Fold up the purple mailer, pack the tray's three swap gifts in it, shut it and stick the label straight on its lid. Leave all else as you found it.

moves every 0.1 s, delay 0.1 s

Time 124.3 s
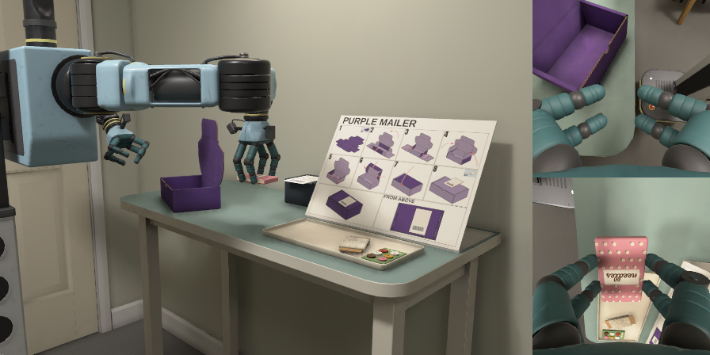C510 R490550540501600500557500582050t519468631i519533631m481533631r481467631e492497464 L399552612554567448431500428030t519523609i519477609m481477609r481523609e300500613

R438498530500475501500
R438499530500475501500
R439499531500476501500
R442499534501476501500e495500553
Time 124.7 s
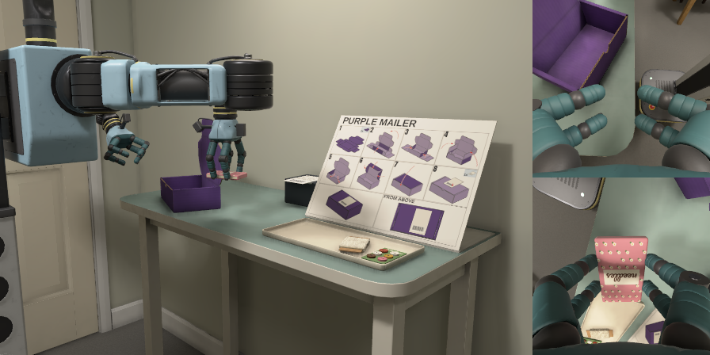C510 R471550550500600500532500595050t519468631i519533631m481533631r481467631e492497478 L399552612554567448431500428030t519523609i519477609m481477609r481523609e300499613

R446499538501476501500e490498555
R453500544501476500500
R461502549501477500500
R469503552501479500500
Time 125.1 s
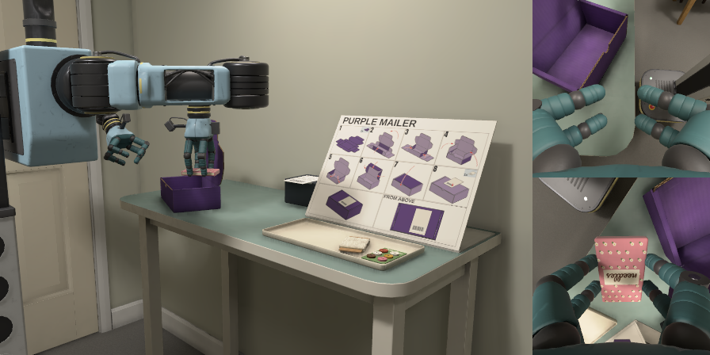C510 R456550560500600500510500600050t519468631i519533631m481533631r481467631e490497492 L399552612554567448431500428030t519523609i519477609m481477609r481523609e300500613

R477504554501481501500
R482504556501483501500
R485505556501483500500
R486505556501483500500
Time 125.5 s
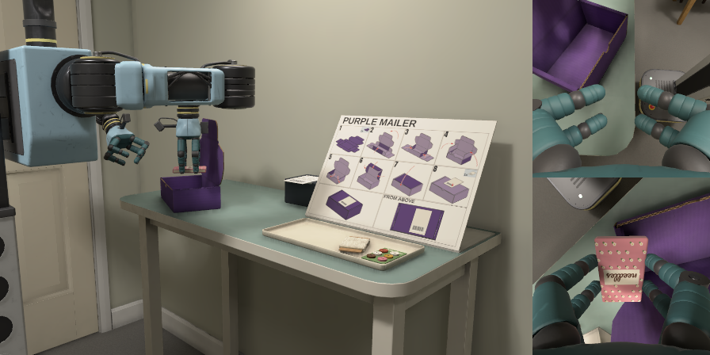C510 R447551577500600499488501599050t519468631i519533631m481533631r481467631e482498510 L399552612554567448431500428030t519523609i519477609m481477609r481523609e300500613

R486505555502484500500
R488504549502486500500e462498539
R490503540502488500500
R495502526502492499500
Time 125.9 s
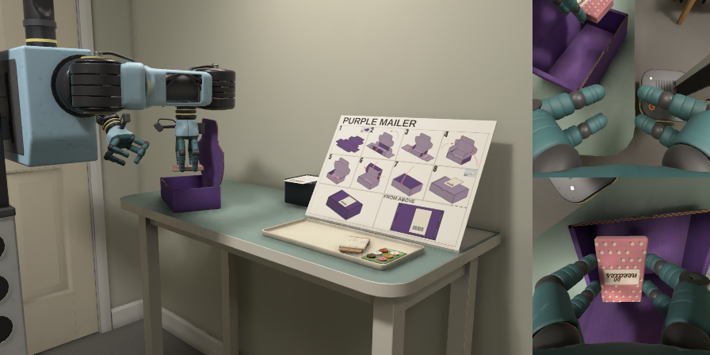C510 R443552595499600499470501596050t519468631i519533631m481533631r481467631e471498524 L399552612554567448431500428030t519523609i519477609m481477609r481523609e300500613

R498500513
hold
hold
hold
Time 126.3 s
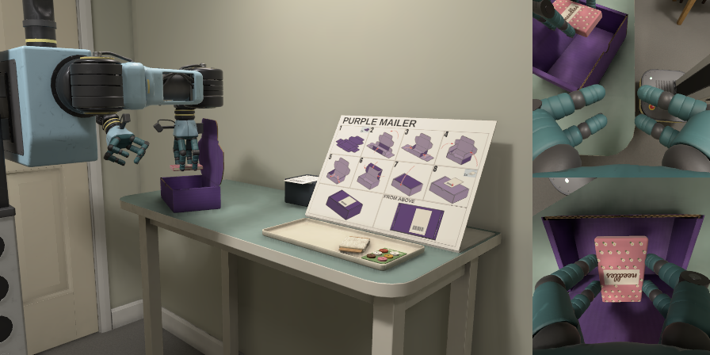C510 R441553602500600499464500593050t519468631i519533631m481533631r481467631e465498529 L399552612554567448431500428030t519523609i519477609m481477609r481523609e300500613

hold
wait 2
R501500499
hold
hold
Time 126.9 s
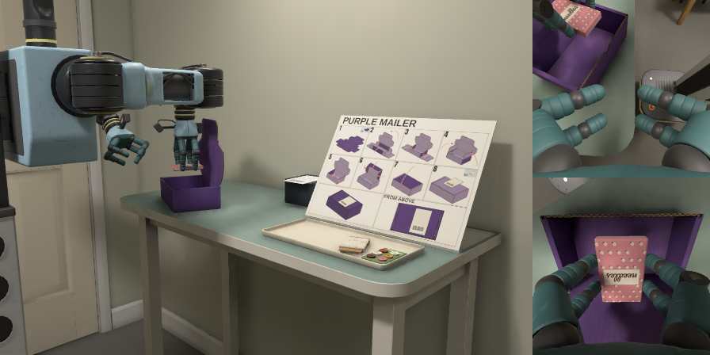C510 R441553602500600500464500593050t519468631i519533631m481533631r481467631e465498529 L399552612554567448431500428030t519523609i519477609m481477609r481523609e300500613

hold
R500499498
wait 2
R500508498
R500518499
R500531499
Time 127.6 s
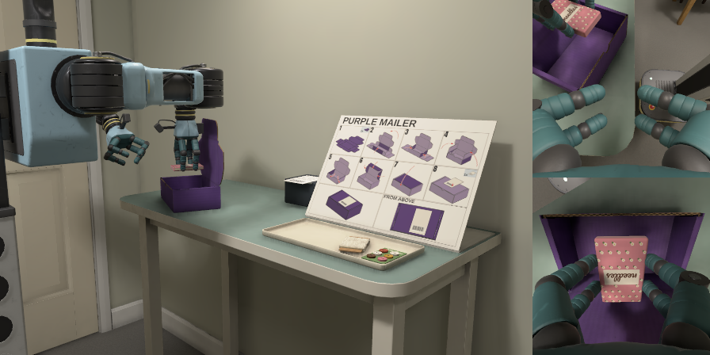C510 R442554602500600500464500593050t519468631i519533631m481533631r481467631e465499529 L399552612554567448431500428030t519523609i519477609m481477609r481523609e300500613

R500539499
R500543498
R500543498
R500538498
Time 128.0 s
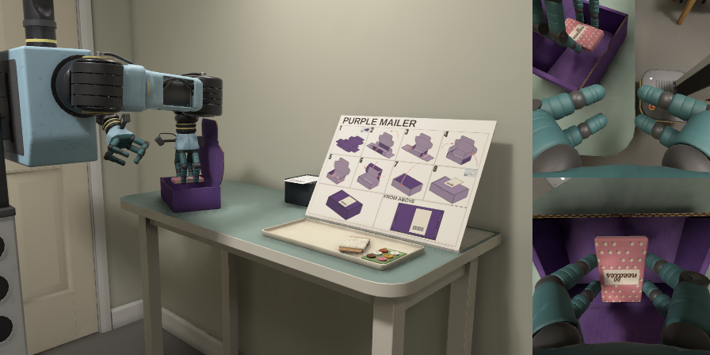C510 R442565602500600500464500593050t519468631i519533631m481533631r481467631e464504529 L399552612554567448431500428030t519523609i519477609m481477609r481523609e300500613

R500531498
R499523498
R500517498
R500510499
